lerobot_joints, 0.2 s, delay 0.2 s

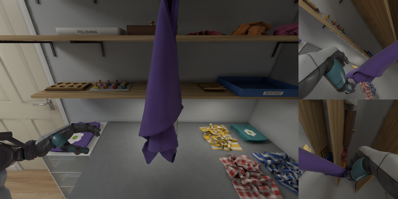R joints 164 7 -112 79 77 -116 20, 631 -53 1681, -5 -92 -39, 100 -5 0, 0, tips 21 48 153, 31 64 155, 7 62 153. L joints 17 32 21 128 91 -70 46, 532 239 1177, -2 -97 -26, -100 2 0, 80, tips 22 -8 153, 30 -108 154, 6 -108 154. Torso joints 524. Base. Head 0 26. Camera 174 2 1531, 90 0 -43, 0 -100 0
{"right_j1.pos": 164.3, "right_j2.pos": 6.6, "right_j3.pos": -111.9, "right_j4.pos": 79.3, "right_j5.pos": 76.7, "right_j6.pos": -115.6, "right_j7.pos": 20.0, "right_grip.pos": 0, "right_thumb_x.pos": 21.4, "right_thumb_y.pos": 48.4, "right_thumb_z.pos": 153.4, "right_index_x.pos": 31.0, "right_index_y.pos": 64.2, "right_index_z.pos": 155.5, "right_middle_x.pos": 7.1, "right_middle_y.pos": 62.3, "right_middle_z.pos": 153.4, "left_j1.pos": 17.3, "left_j2.pos": 31.6, "left_j3.pos": 20.9, "left_j4.pos": 127.7, "left_j5.pos": 90.9, "left_j6.pos": -69.9, "left_j7.pos": 46.1, "left_grip.pos": 67, "left_thumb_x.pos": 21.6, "left_thumb_y.pos": -7.7, "left_thumb_z.pos": 153.3, "left_index_x.pos": 30.1, "left_index_y.pos": -108.2, "left_index_z.pos": 154.3, "left_middle_x.pos": 5.6, "left_middle_y.pos": -108.0, "left_middle_z.pos": 154.2, "t1.pos": 524.1, "forward.pos": 0.0, "left.pos": 0.0, "turn_left.pos": 0.0, "pan.pos": 0.0, "tilt.pos": 25.7}

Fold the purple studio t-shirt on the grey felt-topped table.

{"right_j1.pos": 164.3, "right_j2.pos": 6.6, "right_j3.pos": -111.8, "right_j4.pos": 79.5, "right_j5.pos": 76.6, "right_j6.pos": -115.4, "right_j7.pos": 20.0, "right_grip.pos": 0, "right_thumb_x.pos": 26.4, "right_thumb_y.pos": 87.3, "right_thumb_z.pos": 134.8, "right_index_x.pos": 27.8, "right_index_y.pos": 35.7, "right_index_z.pos": 141.9, "right_middle_x.pos": 6.8, "right_middle_y.pos": 51.5, "right_middle_z.pos": 148.1, "left_j1.pos": 17.2, "left_j2.pos": 31.6, "left_j3.pos": 21.0, "left_j4.pos": 127.7, "left_j5.pos": 91.0, "left_j6.pos": -69.9, "left_j7.pos": 46.0, "left_grip.pos": 67, "left_thumb_x.pos": 21.3, "left_thumb_y.pos": -6.9, "left_thumb_z.pos": 153.2, "left_index_x.pos": 30.1, "left_index_y.pos": -108.7, "left_index_z.pos": 154.7, "left_middle_x.pos": 5.5, "left_middle_y.pos": -107.8, "left_middle_z.pos": 154.2, "t1.pos": 524.0, "forward.pos": 0.0, "left.pos": 0.1, "turn_left.pos": 0.0, "pan.pos": 0.0, "tilt.pos": 25.7}
